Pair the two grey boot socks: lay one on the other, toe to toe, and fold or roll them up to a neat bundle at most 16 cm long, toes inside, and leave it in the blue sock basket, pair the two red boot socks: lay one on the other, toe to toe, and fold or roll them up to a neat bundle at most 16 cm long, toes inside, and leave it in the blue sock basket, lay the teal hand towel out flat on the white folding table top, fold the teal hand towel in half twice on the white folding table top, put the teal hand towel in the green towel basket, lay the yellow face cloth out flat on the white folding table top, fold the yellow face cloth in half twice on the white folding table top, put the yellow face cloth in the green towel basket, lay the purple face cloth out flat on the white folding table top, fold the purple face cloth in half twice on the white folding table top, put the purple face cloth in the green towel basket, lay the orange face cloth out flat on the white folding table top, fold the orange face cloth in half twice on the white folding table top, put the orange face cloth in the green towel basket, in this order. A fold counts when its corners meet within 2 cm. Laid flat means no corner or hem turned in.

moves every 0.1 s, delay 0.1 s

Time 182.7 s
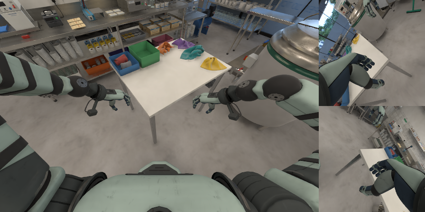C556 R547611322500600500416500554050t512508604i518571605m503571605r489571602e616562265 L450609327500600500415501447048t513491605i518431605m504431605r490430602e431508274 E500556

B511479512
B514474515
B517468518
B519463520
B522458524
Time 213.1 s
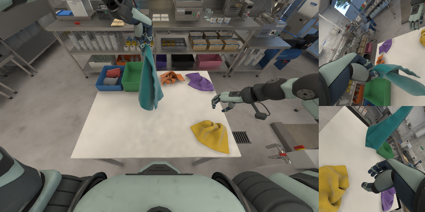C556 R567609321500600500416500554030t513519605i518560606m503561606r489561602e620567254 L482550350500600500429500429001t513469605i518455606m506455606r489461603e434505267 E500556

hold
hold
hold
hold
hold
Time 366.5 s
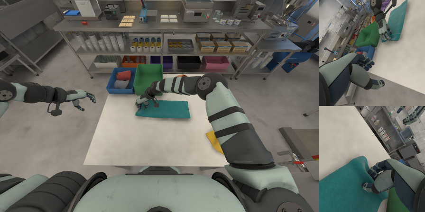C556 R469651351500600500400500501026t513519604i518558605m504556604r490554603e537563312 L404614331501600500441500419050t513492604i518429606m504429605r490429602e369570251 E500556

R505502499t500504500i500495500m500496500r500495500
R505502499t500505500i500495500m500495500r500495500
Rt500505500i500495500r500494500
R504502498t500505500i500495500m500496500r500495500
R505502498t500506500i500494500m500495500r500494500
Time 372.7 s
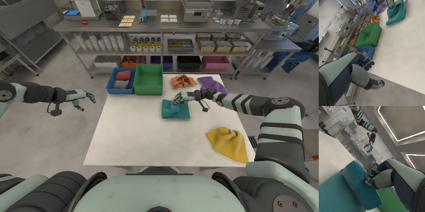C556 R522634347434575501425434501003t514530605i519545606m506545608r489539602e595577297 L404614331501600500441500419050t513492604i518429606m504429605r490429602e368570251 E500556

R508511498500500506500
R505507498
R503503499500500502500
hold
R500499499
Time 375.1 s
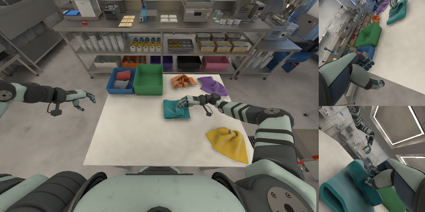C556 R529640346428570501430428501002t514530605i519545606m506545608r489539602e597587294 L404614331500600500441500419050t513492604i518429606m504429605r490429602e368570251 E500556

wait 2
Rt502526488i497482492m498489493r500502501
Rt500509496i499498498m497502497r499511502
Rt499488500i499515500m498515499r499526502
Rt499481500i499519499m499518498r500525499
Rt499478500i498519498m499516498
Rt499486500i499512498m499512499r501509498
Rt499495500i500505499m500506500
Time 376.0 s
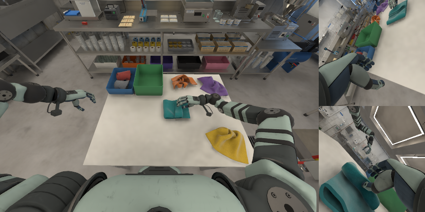C556 R529640346428570501430428501035t513515605i518563606m504562605r489564603e597587294 L404614331500600500441500419050t513492604i518429606m504429605r490429602e368570251 E500556

hold
Rt500501500
Rt500501500i500499500
R501500499
R502500499
R502500499
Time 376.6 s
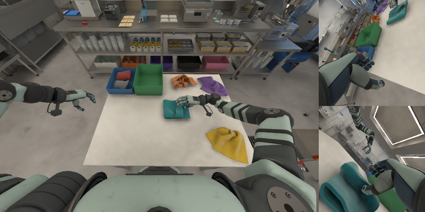C556 R529641346428569501431428501045t512511604i518568605m504568605r489568602e597587294 L404614331500600500441500419050t513492604i518429606m504429605r490429602e368570251 E500556

R503500499
R503500499
R503500499
R502500499
R502501499
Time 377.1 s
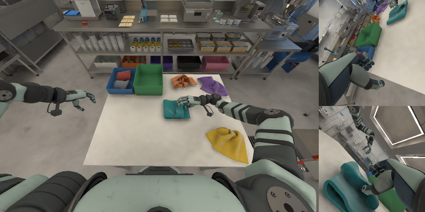C556 R531641346428569501431428501045t512511604i518568605m504568605r489568602e597588293 L404614331500600500441500419050t513492604i518429606m504429605r490429602e368570251 E500556

R503501499
R503500499
R503500499
R502500499
hold
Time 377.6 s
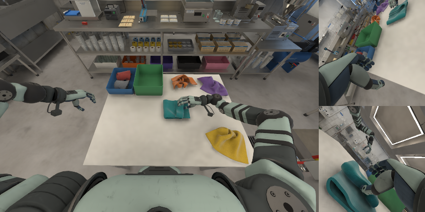C556 R532641346428569501431428501045t512511604i518568605m504568605r489568602e597589293 L404614331500600500441500419050t513492604i518429606m504429605r490429602e368570251 E500556

R501500499
hold
R501499499
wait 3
R502499499
R505499499
R510500499
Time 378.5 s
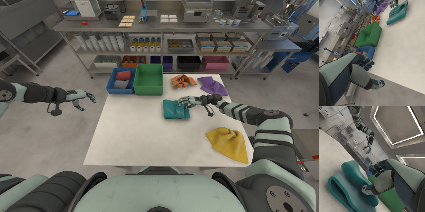C556 R532641346428569501431428501045t512511604i518568605m504568605r489568602e597589293 L404614331500600500441500419050t513492604i518429606m504429605r490429602e368570251 E500556

R514500499
R517499498
R519498499499500500500
R519498499
R519498498
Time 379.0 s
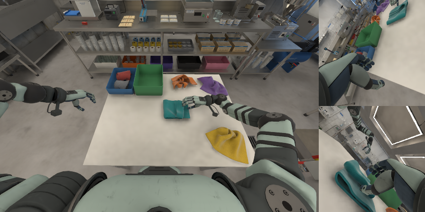C556 R540641346428569501431428501045t512511604i518568605m504568605r489568602e599591291 L404614331500600500441500419050t513492604i518429606m504429605r490429602e368570251 E500556

R519497498500501499500
R519494498500501498500
R519492497500502498500
R518491497500502497500
R516489498500504496500
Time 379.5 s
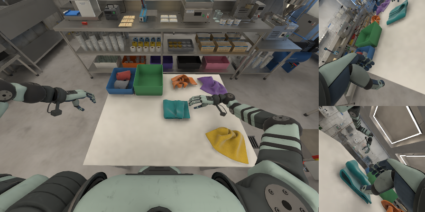C556 R550639346430571502429430503045t512511604i518568605m504568605r489568602e603590287 L404614331500600500441500419050t513492604i518429606m504429605r490429602e368570251 E500556

R515487498500505494500
R514486498499506493500
R514485498499506493500
R512485497499506494500
R510486497500505494500
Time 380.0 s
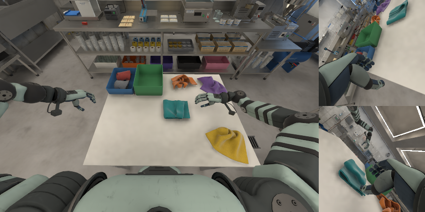C556 R558633345438578507423437510045t512511604i518568605m504568605r489568602e608577283 L404614331500600500441500419050t513492604i518429606m504429605r490429602e368570251 E500556

R507490498500504496500
R504494499500502497500
R502497499
hold
hold
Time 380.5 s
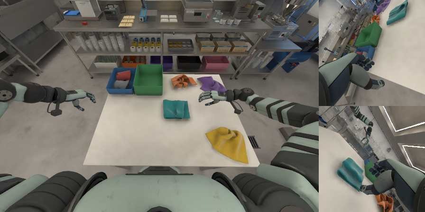C556 R561629345444582510419443515045t512511604i518568605m504568605r489568602e610568280 L404614331500600500441500419050t513492604i518429606m504429605r490429602e368570251 E500556

L506499499500501500500
L513499500501503499500
L524500501502506498500
L534501502502509497500
L544501503503512496500
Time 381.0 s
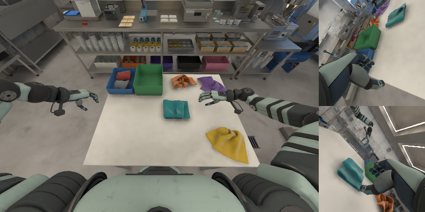C556 R561629345444582510419443515045t512511604i518568605m504568605r489568602e610568280 L409614332502600501437502422050t513492604i518429606m504429605r490429602e368569252 E500556

L549501504504513496500
L551501504504513496500
L551502505503513495500
L551502505503513495500
L551503506504514495500
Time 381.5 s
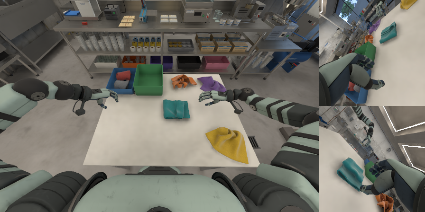C556 R561629345444582510419443515045t512511604i518568605m504568605r489568602e609568280 L434615335509599505422511438050t513492604i518429606m504429605r490429602e371564263 E500556

L550503507504514495500
L549503507504513495500e517497534
L549504507503512495500e519501535
L549505508503511494500
L548507509502510493500
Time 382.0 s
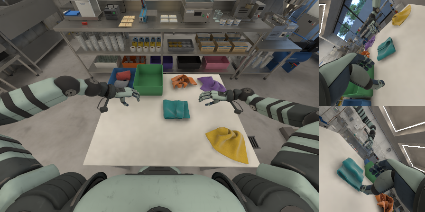C556 R561629345444582510419443515045t512511604i518568605m504568605r489568602e609568280 L461617339519598508411521460050t513492604i518429606m504429605r490429602e380561280 E500556

L547509509502510493500
L548511509502510493500
L548513509502510493500
L548515509501510493500
L546516510501510493500e536522528
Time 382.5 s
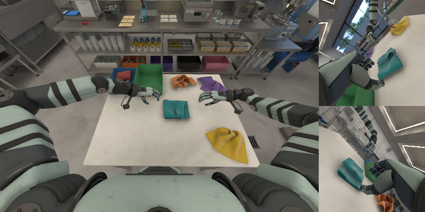C556 R561629345444582510419443515045t512511604i518568605m504568605r489568602e609568280 L488622344532595506408532478050t513492604i518429606m504429605r490429602e395564298 E500556

L546518510502510493500
L545519510502510493500
L542518509502509494500
L536515508501507494500
L524511506501505496500
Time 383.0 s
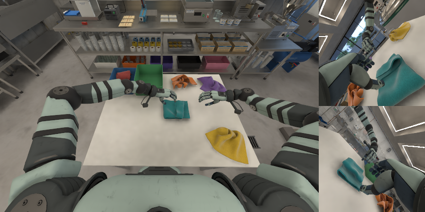C556 R561629345444582510419443515045t512511604i518568605m504568605r489568602e609568280 L512632349543590501410543496050t513492604i518429606m504429605r490429602e416575310 E500556

L514506503501503497500
L505502501
L500500499
hold
hold
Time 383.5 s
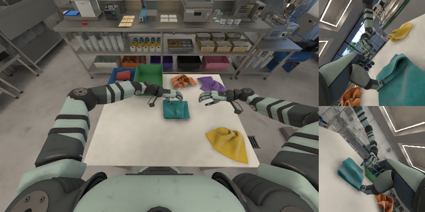C556 R561629345444582510419443515045t512511604i518568605m504568605r489568602e609568280 L520635351547588499412547501050t513492604i518429606m504429605r490429602e424580312 E500556

hold
hold
L498499499
L497499500
hold
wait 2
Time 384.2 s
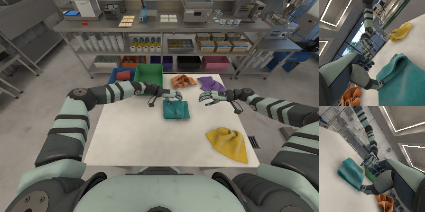C556 R561629345444582510419443515045t512511604i518568605m504568605r489568602e609568280 L519635352547588499412547501050t513492604i518429606m504429605r490429602e424580312 E500556

R501497498500502499500 L499500497
R503496497499504498500 L500500496
R507493494498507497500e506488487 L500500494
R511490493497510495500e509483481 L500500492
R514487491496513494500e509478477 L500500490
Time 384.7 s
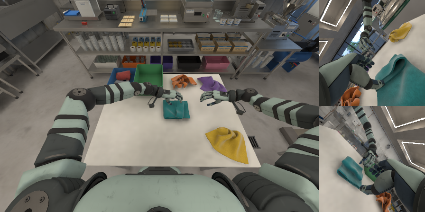C556 R563627343447584512419446522045t512511604i518568605m504568605r489568602e610564277 L520636350547588499412547501050t513492604i518429606m504429605r490429602e423580312 E500556

R515486490496515493500e507475474 L501500489500501499500
R517486490496516492500e506476473 L501500488
R517486490496515492500e504478474 L501500489
R517486490495515492500e502479475 L501500489
R516486491495515492500e499479478 L501501489501500499500
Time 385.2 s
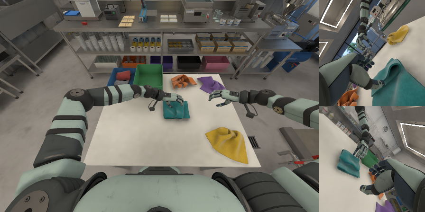C556 R573622339462591517422459548045t512511604i518568605m504568605r489568602e614552262 L521636345548588499412548501050t513492604i518429606m504429605r490429602e421580312 E500556

R516486491496515493500e494474482 L501501489
R516486490496515493500e488468487 L501501489500500499500
R516486490495515492500e482463493 L501500489
R516486491495515492500e475460500 L500500489
R514487492496513493500e472463504 L500500490500500499500
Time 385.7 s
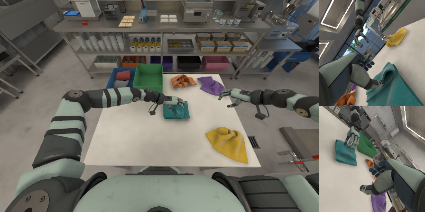C556 R582615335480597517434474571045t512511604i518568605m504568605r489568602e610536253 L522637340549587499413549501050t513492604i518429606m504429605r490429602e419581311 E500556

R512489493497512494500e474470505 L500501492
R508492495498508496500e482481504 L501500494
R505495496499505498500e489490504 L501500496
L500499497
hold
